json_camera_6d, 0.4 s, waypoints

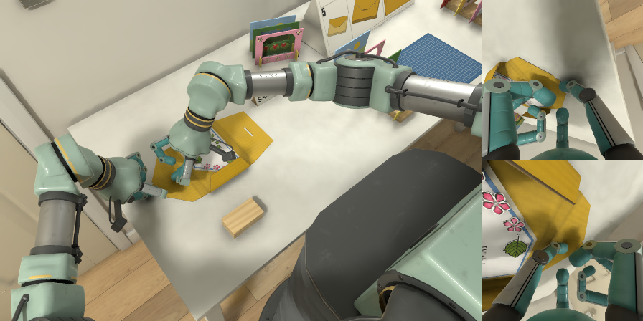R -149 33 793, -40 73 55, -67 18 -72, 11, tips 0 2 146, 17 9 108, -17 10 108. L -199 65 771, 35 26 90, -70 71 7, 11, tips 0 2 147, 17 -9 108, -17 -10 108. Base. Camera 1496, -1 -54 -84
{"right": {"position": [-0.149, 0.033, 0.793], "rotation": [0.628, 0.656, -0.418, -0.669, 0.182, -0.721], "gripper": 0.011, "thumb": [0.000, 0.002, 0.146], "index": [0.017, 0.009, 0.108], "middle": [-0.017, 0.010, 0.108]}, "left": {"position": [-0.199, 0.065, 0.771], "rotation": [0.620, 0.655, -0.432, -0.702, 0.709, 0.068], "gripper": 0.011, "thumb": [0.000, 0.002, 0.147], "index": [0.017, -0.009, 0.108], "middle": [-0.017, -0.010, 0.108]}, "base": [0.000, 0.000, 0.000]}

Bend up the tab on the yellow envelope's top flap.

{"right": {"position": [-0.145, 0.040, 0.807], "rotation": [0.625, 0.653, -0.427, -0.681, 0.190, -0.707], "gripper": 0.030, "thumb": [0.000, -0.029, 0.156], "index": [0.017, 0.009, 0.108], "middle": [-0.017, 0.010, 0.109]}, "left": {"position": [-0.197, 0.060, 0.769], "rotation": [0.619, 0.655, -0.434, -0.701, 0.709, 0.071], "gripper": 0.010, "thumb": [0.000, -0.001, 0.146], "index": [0.017, -0.009, 0.108], "middle": [-0.016, -0.009, 0.109]}, "base": [0.000, 0.000, 0.000]}
